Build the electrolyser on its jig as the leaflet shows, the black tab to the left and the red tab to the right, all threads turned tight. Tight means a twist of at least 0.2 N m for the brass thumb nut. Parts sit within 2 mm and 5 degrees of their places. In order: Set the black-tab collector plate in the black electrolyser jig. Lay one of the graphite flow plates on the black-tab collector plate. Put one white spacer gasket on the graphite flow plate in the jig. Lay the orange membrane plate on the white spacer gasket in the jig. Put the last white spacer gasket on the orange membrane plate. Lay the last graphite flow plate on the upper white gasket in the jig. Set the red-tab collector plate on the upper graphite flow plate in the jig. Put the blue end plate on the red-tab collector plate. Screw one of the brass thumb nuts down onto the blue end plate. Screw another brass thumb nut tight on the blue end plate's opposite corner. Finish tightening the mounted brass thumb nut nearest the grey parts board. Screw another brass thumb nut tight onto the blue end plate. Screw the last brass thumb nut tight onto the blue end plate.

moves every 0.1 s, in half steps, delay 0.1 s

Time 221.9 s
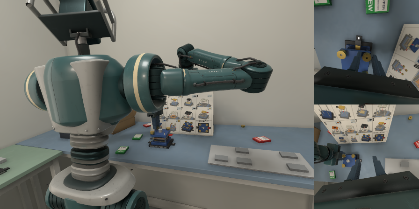C512 R536534459507588547599500484036e573514377 L492588483500600500547500588027e419545478

hold
L498500499498524499500
L498498499498566499500
L501498498499598497500
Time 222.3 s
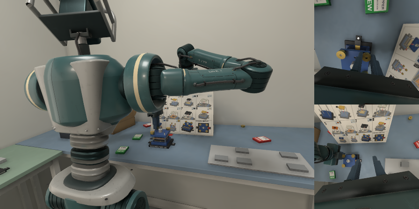C512 R536534459507588546599500484036e573514377 L492588483500600500552500586023e418545478

L499498497499610497500
L499498497499612497500
L499498497499612497500
L499498497499612497500
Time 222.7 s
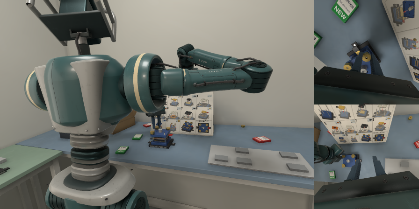C512 R536534459507588546599500484036e573514377 L492588483500600500596500530023e418541481

L499498497499612497500
L497498496499612497500
L497496496499610497500
L497496496499610497500
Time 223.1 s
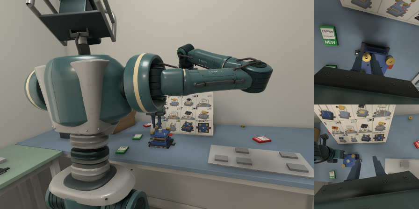C512 R536534459507588546599500484036e573514377 L493588483500600501588500453023e418537482

L497496496498612499500
L496496498498612499500
L496496498496612498500e498492504
L496496498497612496500
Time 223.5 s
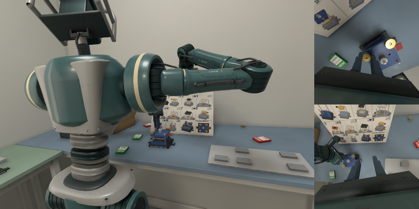C512 R536534459507588546599500484036e573514377 L493588483500600501530501405023e418534483

L496496498499612497500
L496496500499612497500
L497496501500612500500
L497496501501612498500
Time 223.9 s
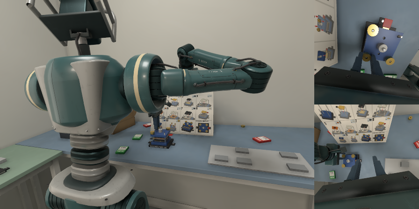C512 R536534459507588546599500484036e573514377 L493588483501600500453500412023e417532484

L497496501501612498500
L499496502501610498500
L499496502501610498500
L499496502499610497500
